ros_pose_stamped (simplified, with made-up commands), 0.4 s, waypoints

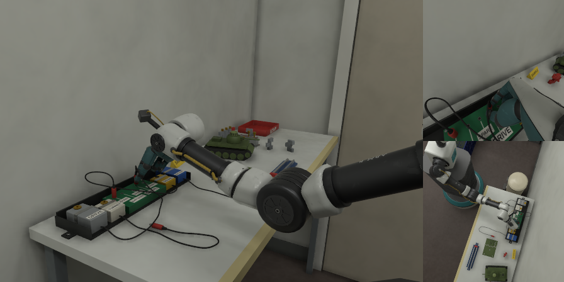R 772 -339 55, 42 35 -84, 64 -77 0, 1, tips 16 35 124, 17 56 126, 7 45 63, -11 43 56, -22 42 51. Base. Camera 190 318 406, 46 -85 -27, -88 -48 3
pose: {position: {x: 0.7717, y: -0.3394, z: 0.0549}, orientation: {x: -0.901, y: -0.327, z: -0.269, w: 0.097}}
gripper: {position: 0.0007}
thumb: {thumb_x: 0.0155, thumb_y: 0.0346, thumb_z: 0.1244}
index: {index_x: 0.0165, index_y: 0.0557, index_z: 0.1259}
middle: {middle_x: 0.0066, middle_y: 0.0450, middle_z: 0.0633}
ring: {ring_x: -0.0105, ring_y: 0.0427, ring_z: 0.0564}
little: {little_x: -0.0221, little_y: 0.0416, little_z: 0.0512}
base: {forward: 0.0000, left: 0.0000, turn_left: 0.000}

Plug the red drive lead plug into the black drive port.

pose: {position: {x: 0.7712, y: -0.3387, z: 0.0478}, orientation: {x: -0.901, y: -0.326, z: -0.267, w: 0.098}}
gripper: {position: 0.0000}
thumb: {thumb_x: 0.0175, thumb_y: 0.0586, thumb_z: 0.1143}
index: {index_x: 0.0212, index_y: 0.0318, index_z: 0.1150}
middle: {middle_x: 0.0065, middle_y: 0.0449, middle_z: 0.0628}
ring: {ring_x: -0.0107, ring_y: 0.0429, ring_z: 0.0562}
little: {little_x: -0.0218, little_y: 0.0416, little_z: 0.0510}
